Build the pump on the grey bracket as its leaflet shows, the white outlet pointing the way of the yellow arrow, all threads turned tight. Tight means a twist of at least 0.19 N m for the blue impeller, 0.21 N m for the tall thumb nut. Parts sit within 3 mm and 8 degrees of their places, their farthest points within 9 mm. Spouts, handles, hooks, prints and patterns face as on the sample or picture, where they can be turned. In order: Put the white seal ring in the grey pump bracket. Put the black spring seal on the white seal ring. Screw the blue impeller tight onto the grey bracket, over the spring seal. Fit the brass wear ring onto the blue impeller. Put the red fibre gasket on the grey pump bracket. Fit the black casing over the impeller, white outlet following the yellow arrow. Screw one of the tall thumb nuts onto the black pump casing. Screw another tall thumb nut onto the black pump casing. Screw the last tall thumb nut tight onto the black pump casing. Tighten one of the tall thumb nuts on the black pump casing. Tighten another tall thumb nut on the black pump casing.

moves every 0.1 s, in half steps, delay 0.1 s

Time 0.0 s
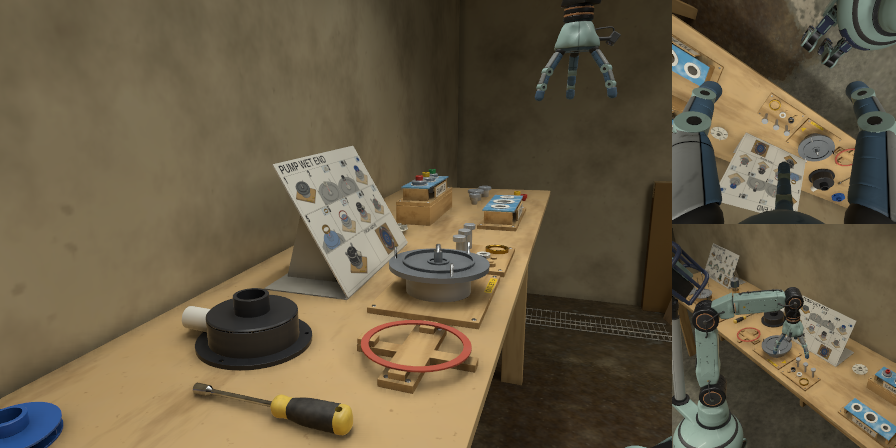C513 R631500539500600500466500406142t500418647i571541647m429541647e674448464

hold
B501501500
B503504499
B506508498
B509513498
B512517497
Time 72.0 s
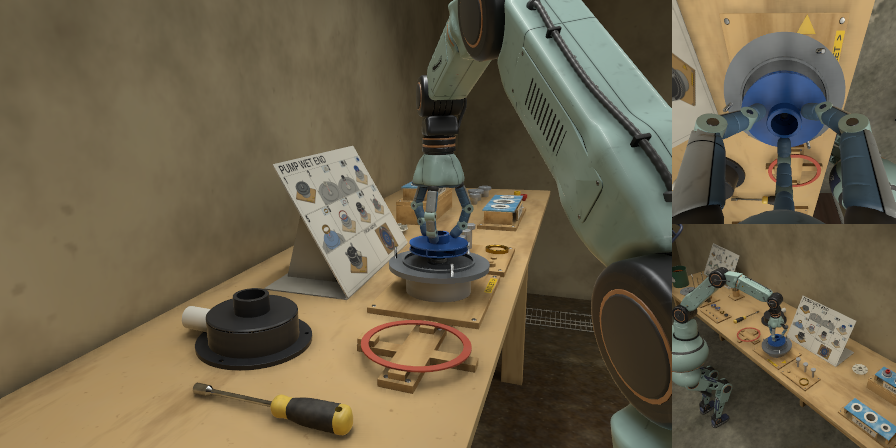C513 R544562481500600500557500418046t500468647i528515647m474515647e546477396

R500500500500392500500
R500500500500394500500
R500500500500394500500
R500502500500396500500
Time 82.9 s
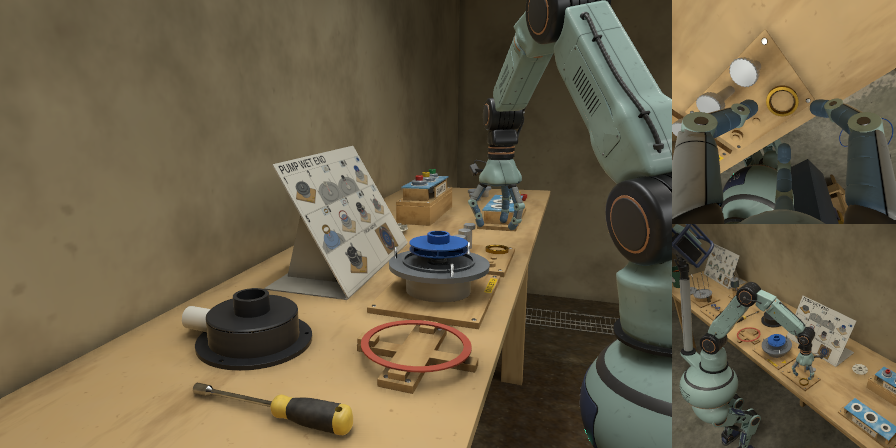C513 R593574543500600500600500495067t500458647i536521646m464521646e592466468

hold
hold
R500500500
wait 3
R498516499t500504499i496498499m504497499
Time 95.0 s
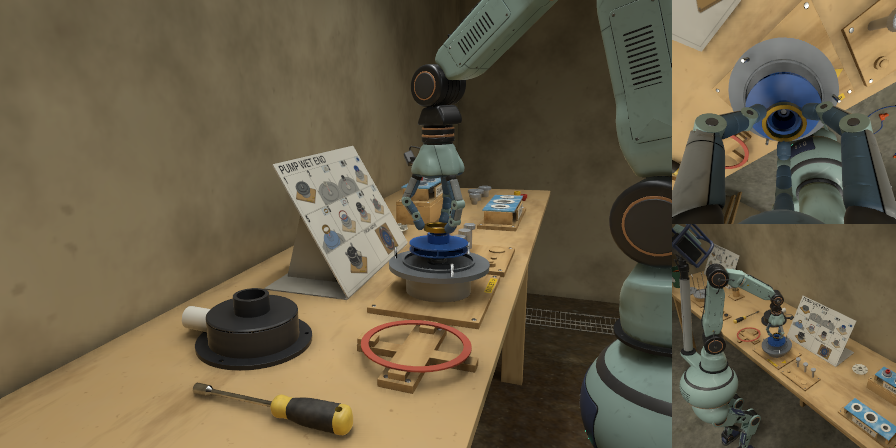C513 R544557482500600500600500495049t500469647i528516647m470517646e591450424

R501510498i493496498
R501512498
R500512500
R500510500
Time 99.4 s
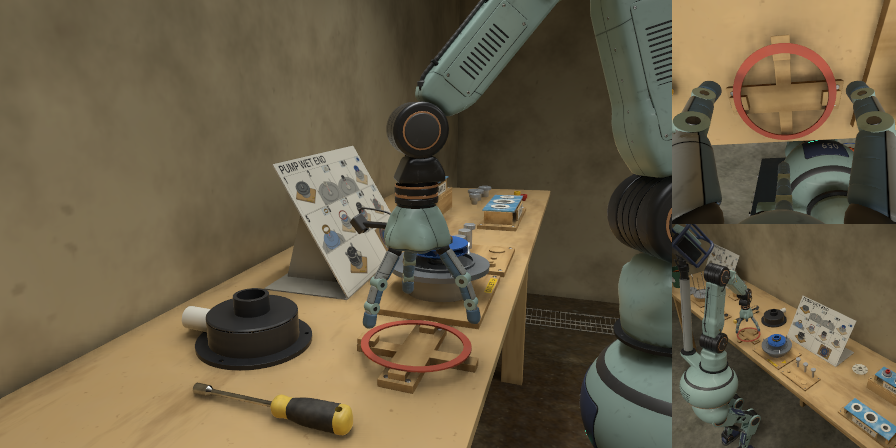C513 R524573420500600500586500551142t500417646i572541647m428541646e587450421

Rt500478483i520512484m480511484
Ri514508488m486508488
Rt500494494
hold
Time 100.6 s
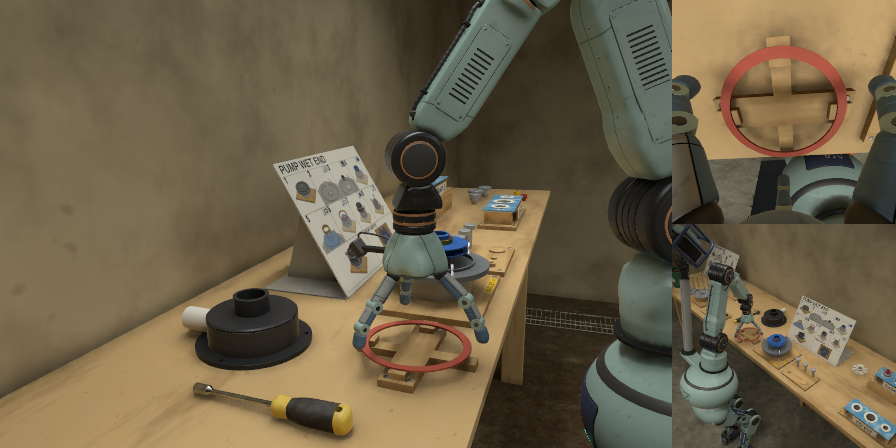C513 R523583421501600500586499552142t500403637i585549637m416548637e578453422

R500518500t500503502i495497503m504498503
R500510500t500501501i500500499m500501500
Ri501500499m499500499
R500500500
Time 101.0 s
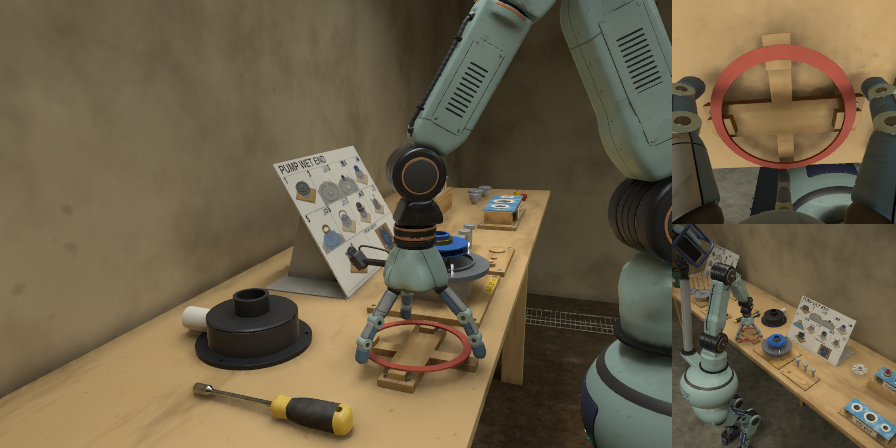C513 R523588421500600500586500552142t500406639i580546640m419547640e574454422

Rm499500499
Rt500506504i496498504m505497504
Ri490495507m510495507
Rt500506504i493497505
Rt500504503i494497504m504498503
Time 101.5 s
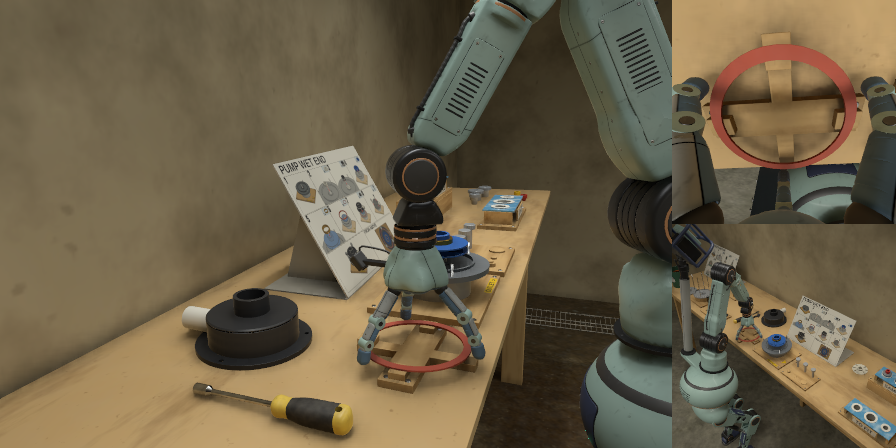C513 R523588421500600500586500552142t500410642i579545642m422545642e574454422

Rt500501500i499500500m499500499
Rt500501500i495497503m504497502
Rt500504501i491495504m509495504
hold
Rt500506502m509495504
Rm509496504
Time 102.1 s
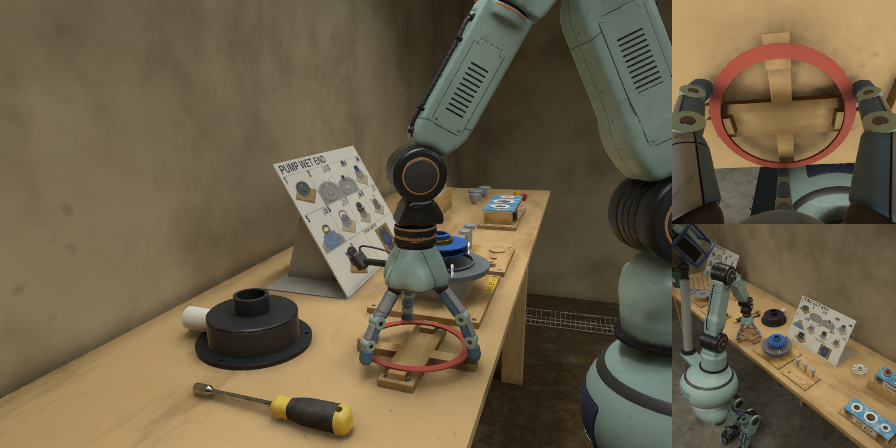C513 R523587421500600500586500551142t500412643i574543645m425543644e574454422

Ri492495503
R500500500
R500494500i492495504m509495504
R500482500
R500462500
R500442500
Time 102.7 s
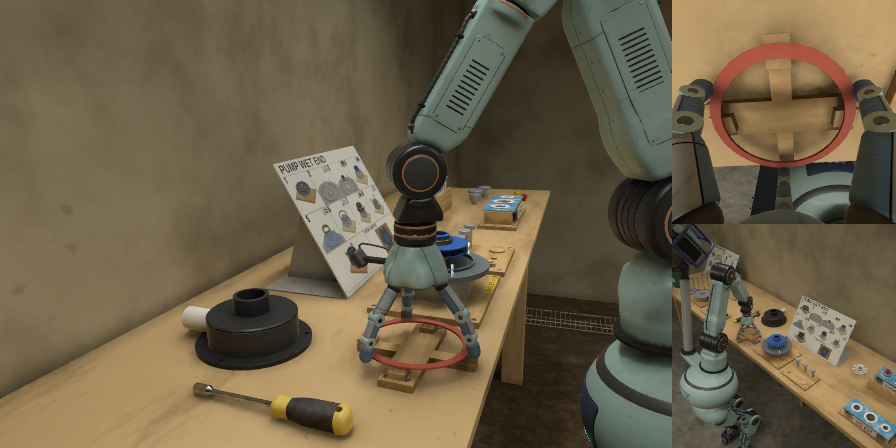C513 R523586421500600500586500551142t500412643i575543644m426543645e576454422

R500418500
R503402503
R507400520
R514408540
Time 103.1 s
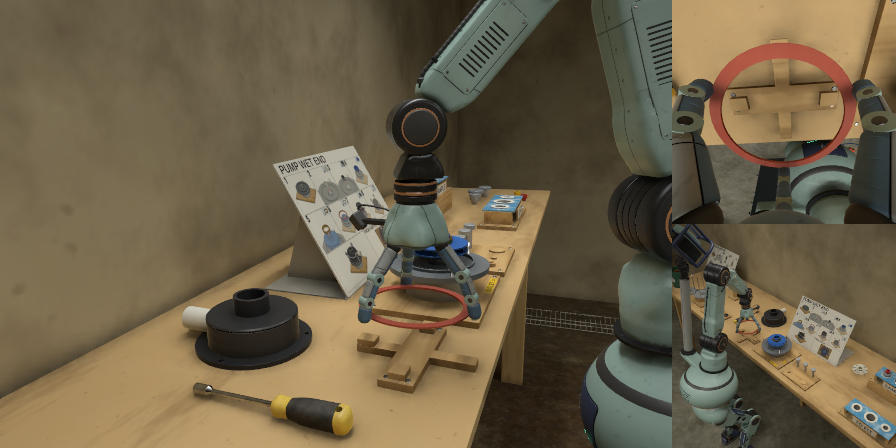C513 R523569421500600500586500552142t500412643i575543645m426543645e590450421

R525436568
R531466590
R535486602
R535498607
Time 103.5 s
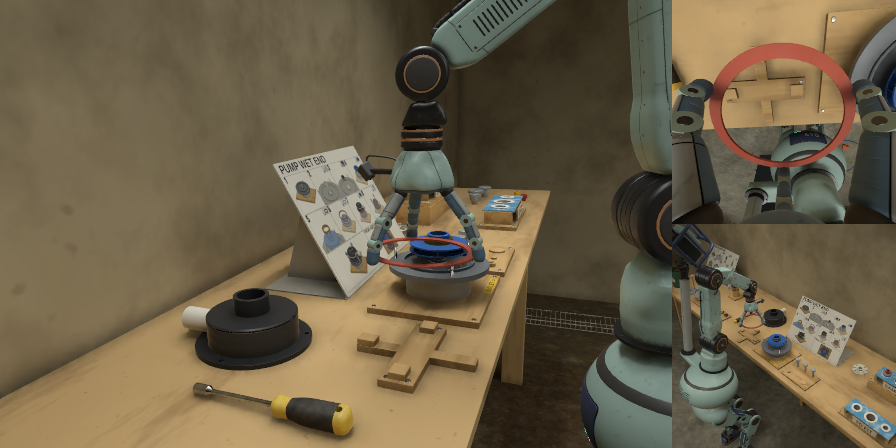C513 R528555434500600500586500551142t500412643i575543645m426543645e602448419

R537502607
R538502610
R538502610
R536504605
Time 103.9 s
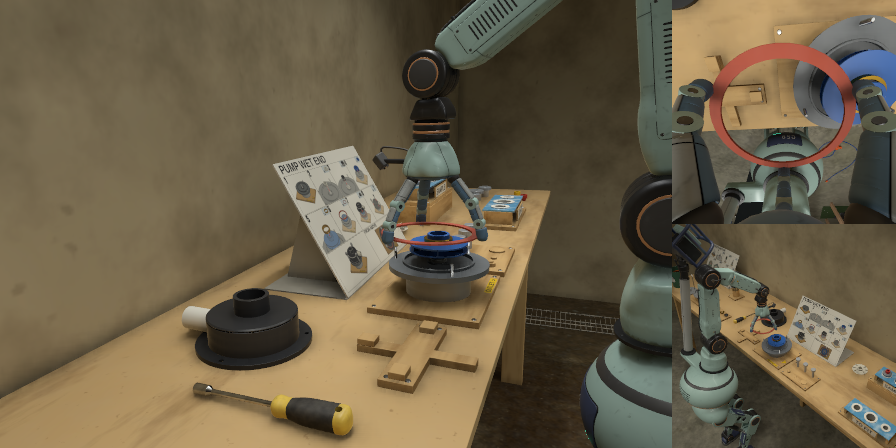C513 R536554457500600499586501551142t500412643i575543645m426543645e600448417

R532508597t500506503i492496503m508495503
R529518585
R518540557
R509560527
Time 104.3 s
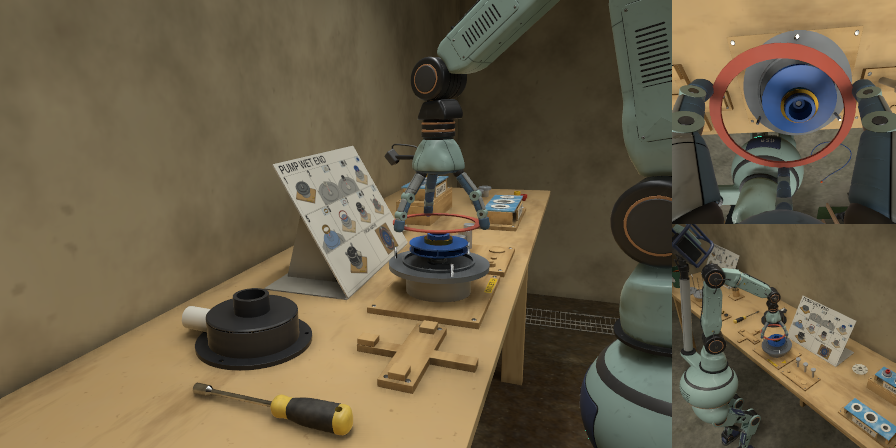C513 R543555478500600499586501551142t500412643i575543645m426542644e593449422

R503556510
R501542503
R500522500
hold
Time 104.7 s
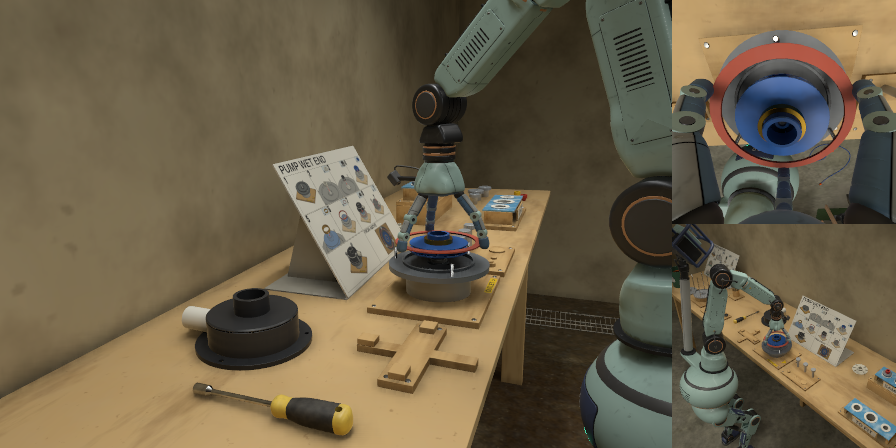C513 R544565481500600499586500551142t500412643i574543644m426542644e588451428

hold
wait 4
R500502500
R503508499
R503510499
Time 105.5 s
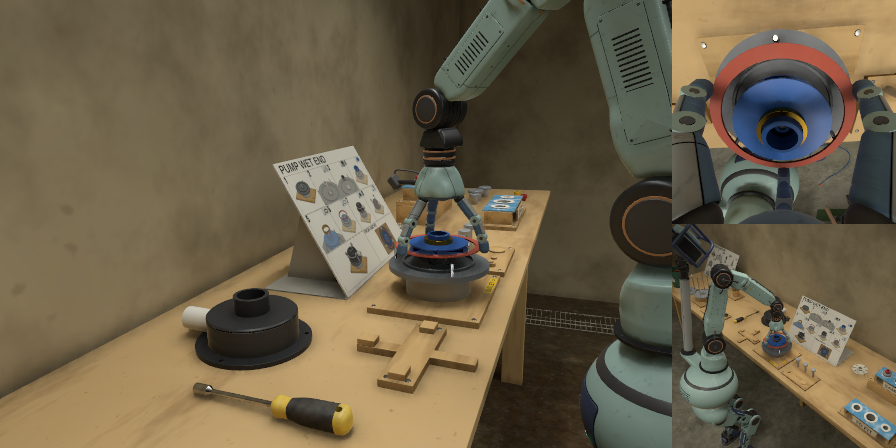C513 R544567481500600500586500551142t500412643i574543644m426542644e587451428

R500510500
R500512500
R500512500
R500512500
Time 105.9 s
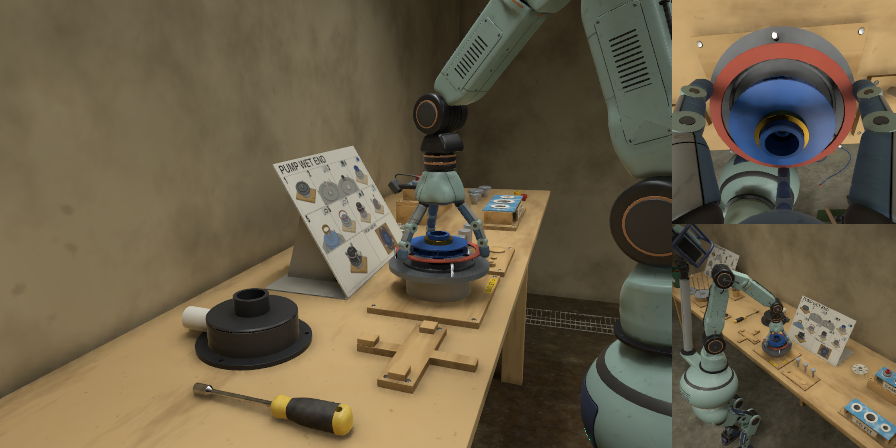C513 R544570481500600500586500551142t500412643i574543644m426542644e586451429

R500510500
R500510500t500507503i493497503m508496504
R500512500
R500512500
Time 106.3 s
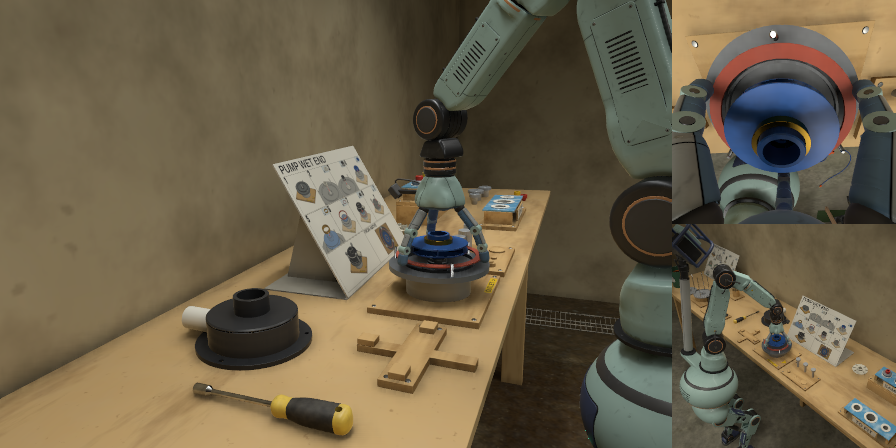C513 R544572481500600500586500551142t500412643i574543644m426543644e585452430

R500510500
R500510500
R500512500
R500500500
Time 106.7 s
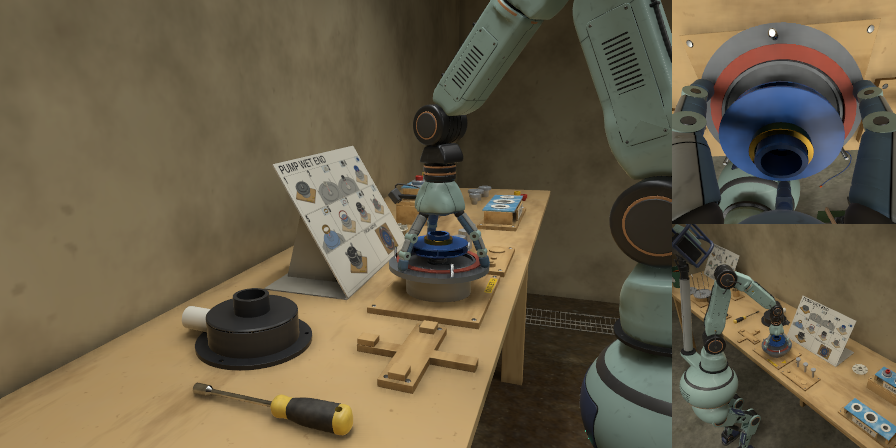C513 R544574481500600500586500551142t500413644i574544644m425543644e584452432

hold
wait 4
R500500500t500505502i494496503m507496503
R500498500t500502500i498498501m503498501
R500494500t500499500i501500500m499500500
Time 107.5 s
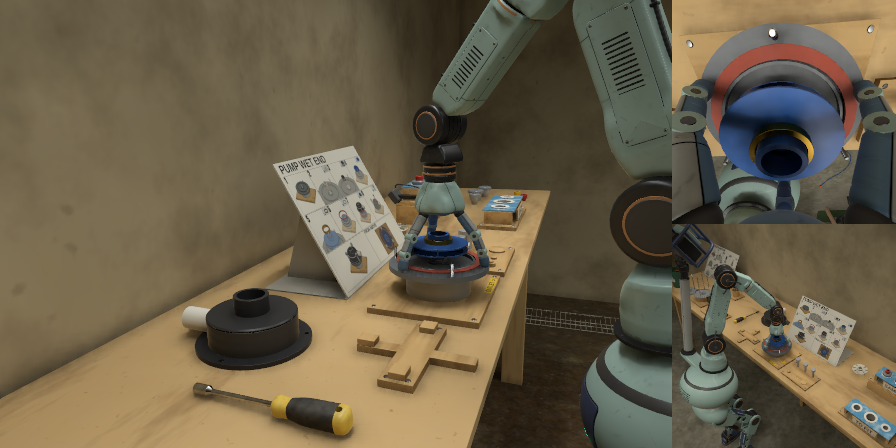C513 R544574481501600500586500551142t500413644i575544644m426543644e584452432

R500488500t500497498i502502498m497501498
R500478500t500496497i504503497m496502497
R500470500t500494495i506503495m494504495
R500480500t500496498i504502497m496503497
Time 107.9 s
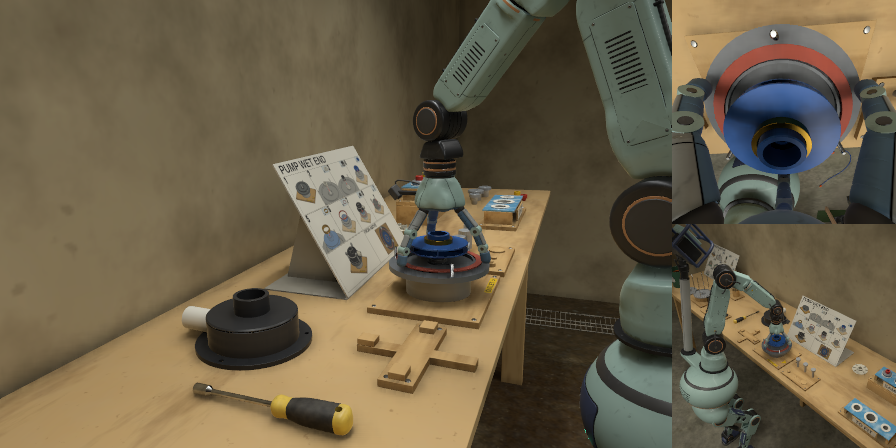C513 R544572481500600500586500551142t500411642i576545643m424544643e586452430

R500494500t500498499
hold
hold
R500482500t500508505i495497504m506496504
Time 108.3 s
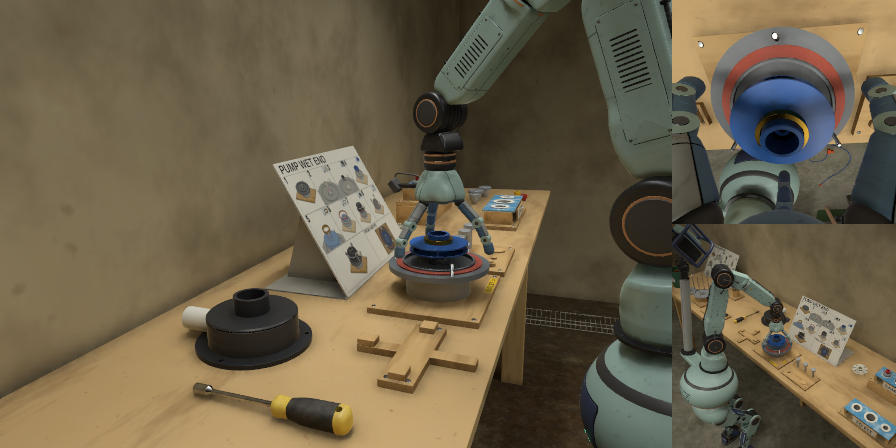C513 R544569481500600500586500551142t500406639i581547640m419547640e587451429

R500464500500498500500t500513508i490494507m511493507
R498444499502494501500t500512506i489493506m511493506
R493436495500492500500t500509503i489493504m510494504
R475448488500494500500t500506500i491494501m509495501
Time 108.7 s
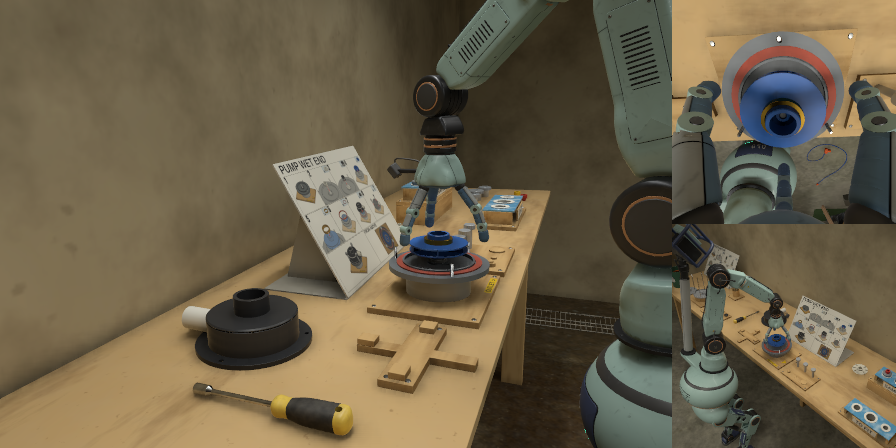C513 R544560481500600501584500554142t500418646i571541646m429541646e590450425

R453470477500494500500t500504500i489494500m511494500
R430486465500492500500t500503500i490494500m510494500
R415496460498492499500t500508500i490494500m510494500
R410500455497490501500t500510500i490494500m510494500
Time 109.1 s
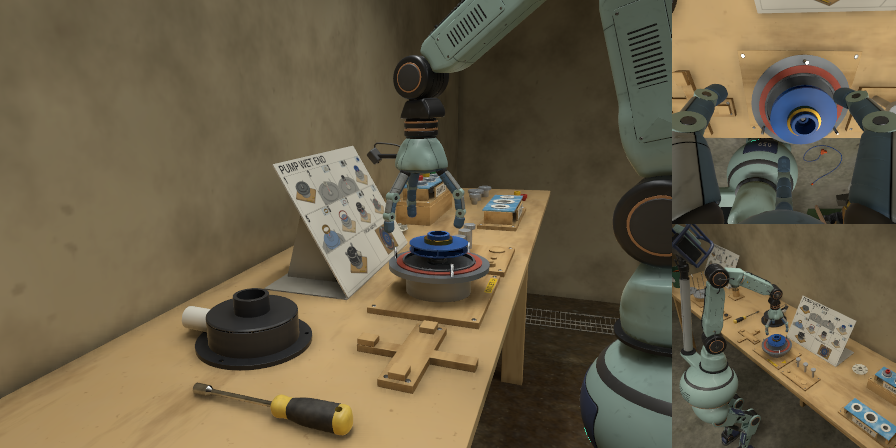C513 R533554475500600501581499558123t500425647i558533647m442533647e591450424

R406502454499490502500t500510500i490494500m510494500
R406502454499490502500t500509500i491495500m510495500
R406500454499490502500t500508500i496498500m504498500
R408500455499492502500t500508500i496498500m504498500
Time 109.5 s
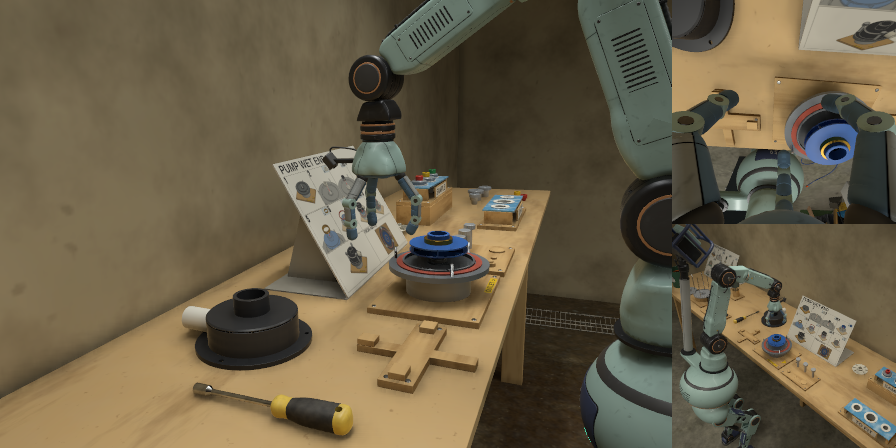C513 R512554465501600500577499564097t500438647i547527647m454527647e582452428

R407500452499492502500t500509500i498499500m502499500
R408500455499490502500t500499500i496498500m503498500
R408500455499490502500t500502500i492495499m508495499
R406502454499490502500t500503500i499500500m500499500
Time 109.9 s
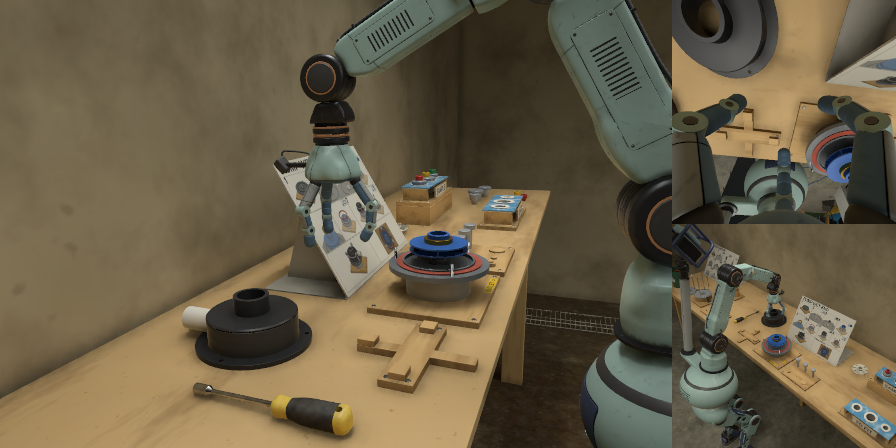C513 R492554455500600501572499569088t500444647i543525647m457525647e570457429

R406502454499490502500t500505500i502501500m498501500
R408502455499490502500t500504500
R410506455499492502500t500502500
R421520460500492500500
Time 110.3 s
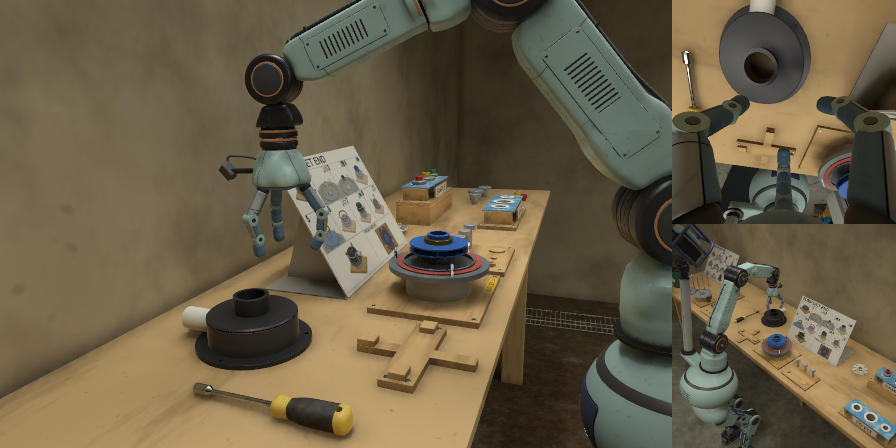C513 R472554445500600500567500574085t500449647i543525646m457525646e556465429

R434534467500492500500
R460540482499494502500
R486536492
R498520499
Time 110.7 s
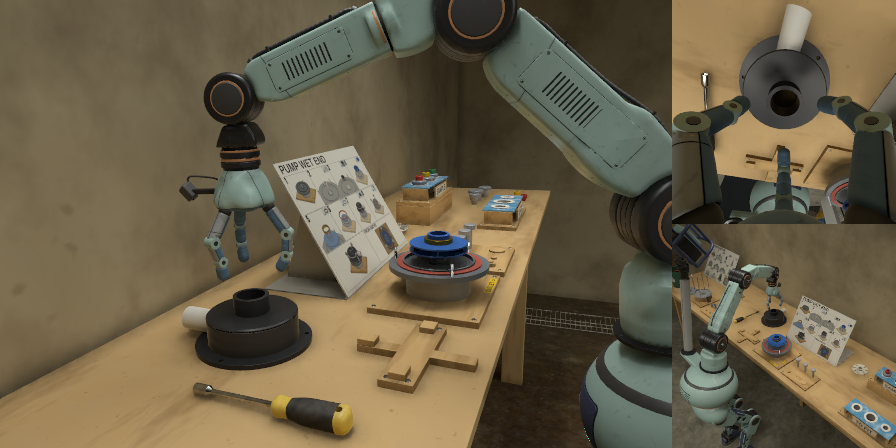C513 R460561439500600500563499577085t500449647i544525646m456525646e544475427

hold
hold
hold
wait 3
R499518502t500505500i495497500m505498500
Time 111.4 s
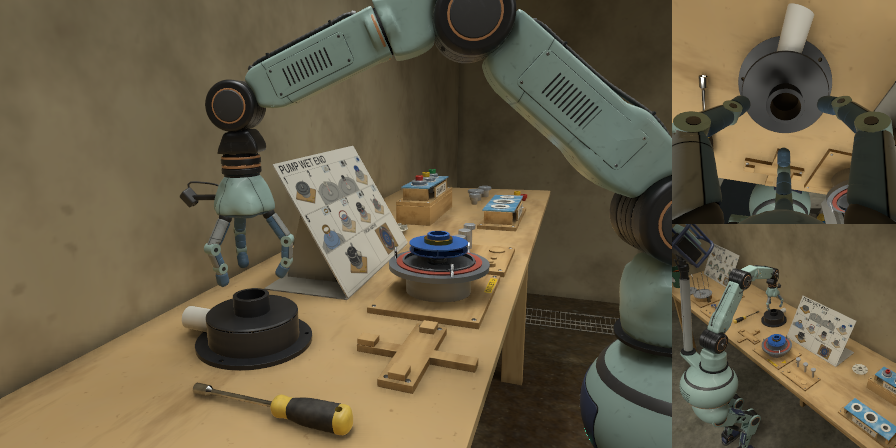C513 R460563439500600500563500577085t500449647i544525646m456525646e543475427

R500536506
R500546506t500505500m504498500
R499546502t500505500i496498500m504497500
R500540500t500505500i496498500m504497500
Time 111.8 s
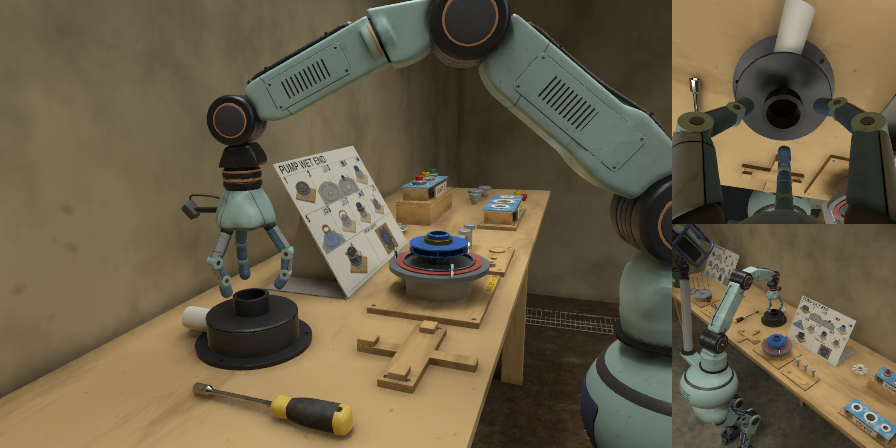C513 R460569440500600500563500577076t500454647i539523646m460523646e541477428

R500526500t500505500i496498500m504497500
R500512500t500505500i496498500m504498500
Rt500505500i496498500m504498500
Rt500506500i496498500m504498500
